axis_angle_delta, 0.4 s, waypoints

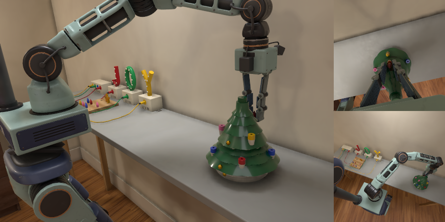R 445 -462 157, 0 0 -100, 1 -100 0, 23. Base. Camera -198 -901 438, 57 76 -32, 78 -62 -8

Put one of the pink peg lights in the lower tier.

position: 0.0 1.9 9.2; rotation: -0.04 -0.02 1.00 2.9; gripper: 2.5
base: 0.0 0.0 0.0
